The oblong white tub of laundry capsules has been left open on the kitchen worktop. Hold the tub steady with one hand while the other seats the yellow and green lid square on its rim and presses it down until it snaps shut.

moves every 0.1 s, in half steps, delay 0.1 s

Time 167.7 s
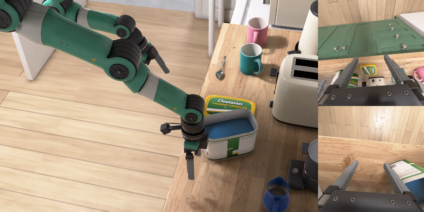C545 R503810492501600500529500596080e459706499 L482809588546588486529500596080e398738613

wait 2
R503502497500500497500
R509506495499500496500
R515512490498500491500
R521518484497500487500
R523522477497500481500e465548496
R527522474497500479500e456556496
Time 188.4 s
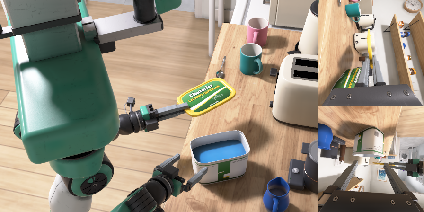C545 R501788478553539575418500557080e416776403 L500786532596500528500400500008e382773512

R512604508484492512500
R517596517485492510500
R521580527
R524562537491496505500
R526542541
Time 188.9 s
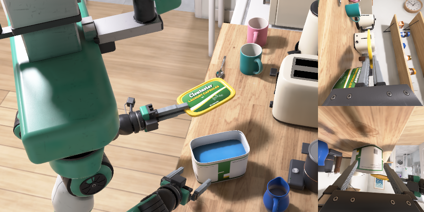C545 R503806480546549574415500553080e421778406 L500786532596500528500400500008e382773512

R524526540
R523514538
R519506534
R514502525
R508500515
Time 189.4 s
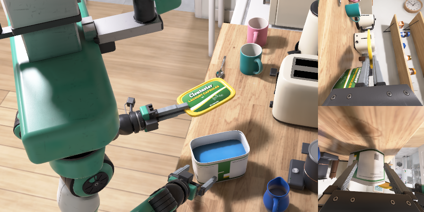C545 R508812487545552573415500552080e430780408 L500786532596500528500400500008e382773512

hold
R501500502500500500488
hold
hold
hold
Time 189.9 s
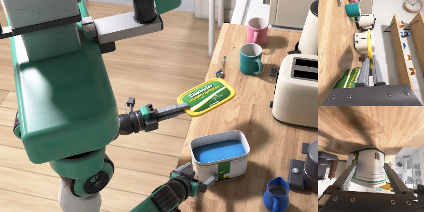C545 R509812489545552573415500552076e431781409 L500786532596500528500400500008e382773512

hold
hold
L505496472498508501500
L510492438498518501500
L517490398498530504500
L520490368497540505500
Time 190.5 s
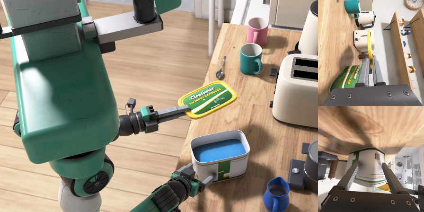C545 R509811489545552573415500552068e431781409 L501786527597500524500400500008e381773514

L523496350495544512500
L522500348495546515500
L518506365495540515500
L513506393496532514500
L506506431498522510500
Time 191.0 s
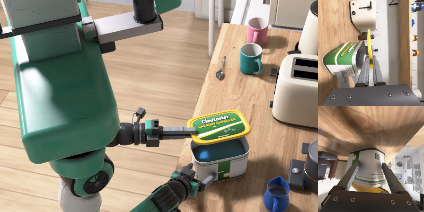C545 R509812489545552573415500552068e431781409 L505785502600508499508400502008e386774525

L504504462
hold
hold
hold
hold
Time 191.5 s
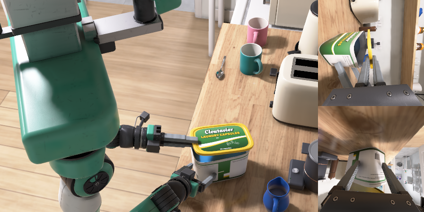C545 R509812489545552573415500552068e431781409 L506786495599511491511401502008e389775526

hold
hold
hold
L501498502
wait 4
L498510501
L498520501
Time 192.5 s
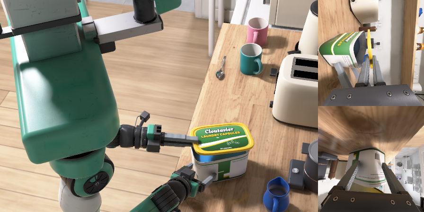C545 R509812489545552573415500552068e431781409 L506786495599511491511401502008e389775526

L498528501
L500528500
L499522498
L497516497
L493510498
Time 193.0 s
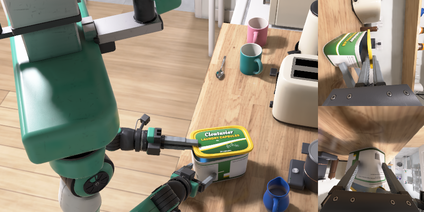C545 R509812489545552573415500552068e431781409 L506790496599511491511401502008e389775526

L490504498
L492502499
L494500500499500498500
hold
hold
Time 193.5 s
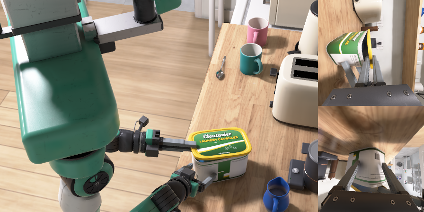C545 R509812489545552573415500552068e431781409 L504791495599511491511401502008e389775527

hold
hold
L500498500500500500510
L500496500500500500508
hold
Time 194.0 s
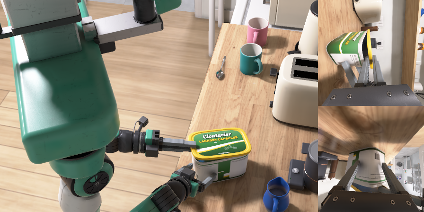C545 R509812489545552573415500552068e431781409 L504791495599510491511401503017e389775527

L497496500
L483496496
L468494494500500503497
L462482493501500504500
L469472495502500509496
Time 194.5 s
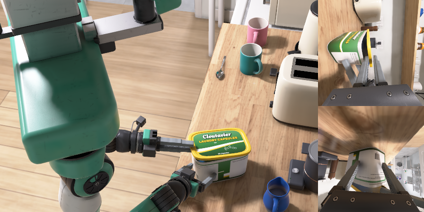C545 R509811489545552573415500552068e431781409 L502790495599511491511401503013e388774529

L500470500504502510500
L534474505504504510497
L566482512504504507500
L588490519504504507500
L598500524504504517500
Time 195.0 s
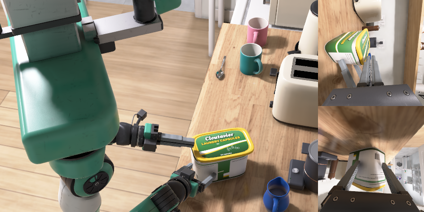C545 R509812489544552573415500552068e431781409 L505786495598518490518402500003e388774528

L598510524507504529495
L585514516507506536500
L569514509506508534500
L545510503504506526500
L525506502
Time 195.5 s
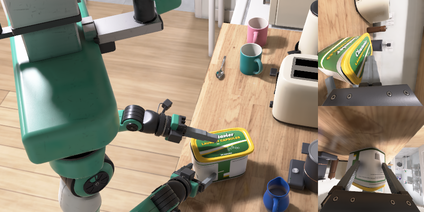C545 R509812489545552573415500552068e431781409 L521788499593535489535406496000e403780515

hold
hold
hold
hold
L490508501
L483514499
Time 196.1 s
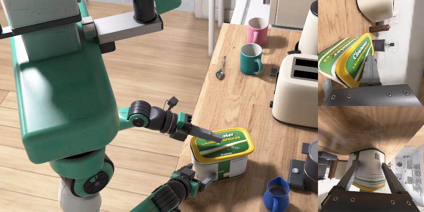C545 R509812489544552573415500552068e431781409 L523788499591539489539408495000e409781514

L480524499
L487526498
L500522500
L508514503
L514506504
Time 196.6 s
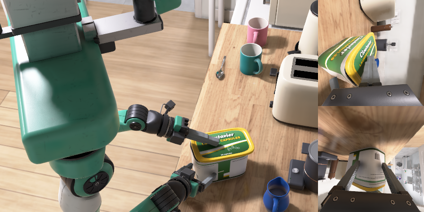C545 R509811489544552573415500552068e431781409 L521792499592539489538408495000e406781515

L515504505
L511490504
L506476500
L503474500
L500478500
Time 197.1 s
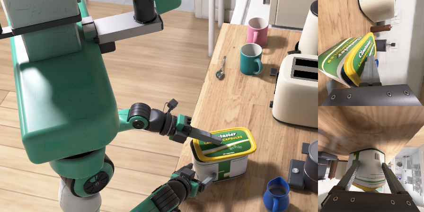C545 R509812489545552573415500552068e431781409 L523790500591539489539408495000e408781514

hold
hold
hold
hold
L515504505
L528510508
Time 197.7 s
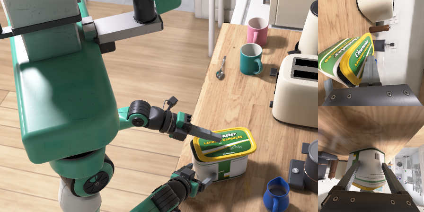C545 R509811489545552573415500552068e431781409 L523788500591539489539408495000e409781514

L529520509
L520526504
L507524502
L500516500
L492508497
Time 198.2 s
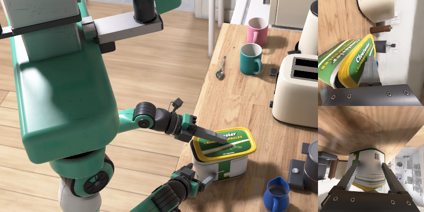C545 R509812489545552573415500552068e431781409 L527792501591539489539408495000e411781514

L486504496
L479504494
L476504494
L479504494
L485502495
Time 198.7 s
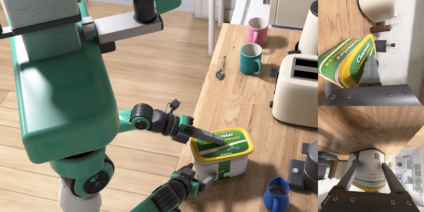C545 R509811489545552573415500552068e431781409 L524792500592538489538408495000e409781514

L492488497
L497476500
L500472500
L503480500
hold
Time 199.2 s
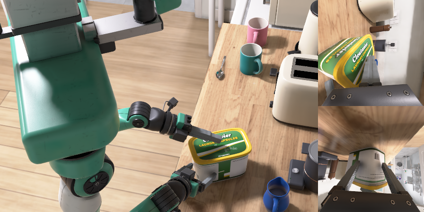C545 R509811489545552573415500552068e431781409 L523789500591539489539408495000e408781514

hold
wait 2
L500510500
R500500500500500500497 L500522500
R501500502 L498530501
L497532500
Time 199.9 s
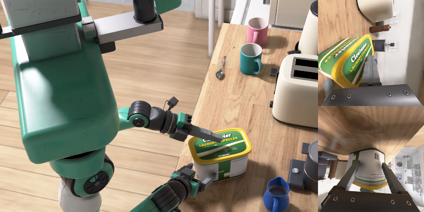C545 R509811489545552573415500552068e431781409 L523789499591539489539408495000e409781514

R503500503 L497528500
R503500503500500500496 L497526500
L496528498
R501500504 L495532497
L495532497
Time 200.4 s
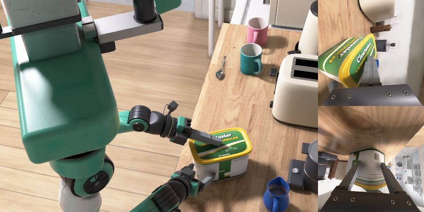C545 R509812489544552573415500552062e431780409 L523793500592537489537407495000e407781514

hold
hold
hold
R501498502500500500506 L497510497
R500498500500500500518 L499490498
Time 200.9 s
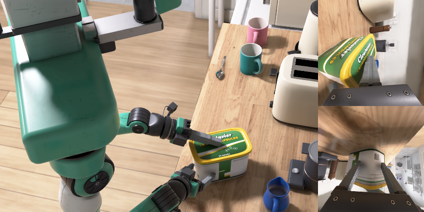C545 R509812489545552573415500552062e431781409 L523793500593535489535406495000e406781515

L496468498498502504500
R497500497 L489446499498502494517
R487500482 L461432504497500481500
R477500464 L430436508497500476531
R465502445 L409448511498500473500
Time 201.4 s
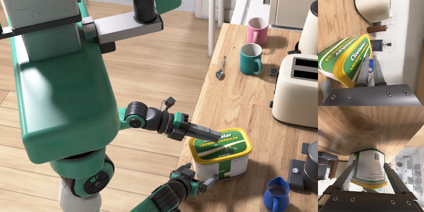C545 R509811488545552573415500552080e431781409 L521786500594533488533406496018e406781515

R463500437 L401458512496500474525
R465500438 L409466511497500479500
R470498447 L416474510498500483522
R478500466 L423478509498500486500
R489500481 L427482508499500487516
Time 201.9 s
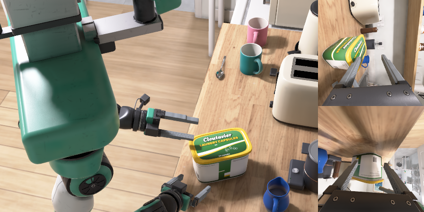C545 R502812477544552573415500552080e420778406 L503779502597519488519402498067e385774517

L433486508499500487500
L443488507499500490500
L459492504
hold
hold
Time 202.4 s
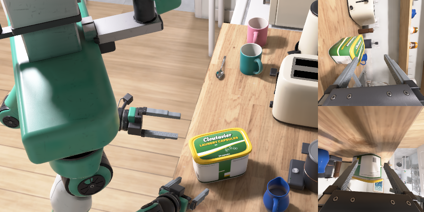C545 R501811476544552573415500552080e418777406 L492776503598513488513401498080e371766519

hold
L500500500
hold
hold
hold
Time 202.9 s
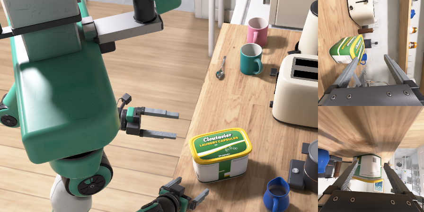C545 R501811476545552573415500552080e418777406 L492776504598513488513401499080e370765519

hold
hold
hold
hold
hold
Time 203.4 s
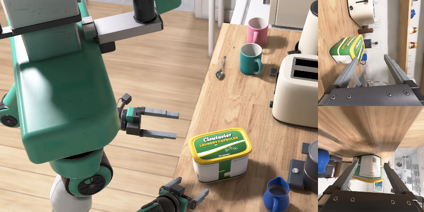C545 R501812476545552573415500552080e418777406 L492776504598513488513401499080e370765519

done
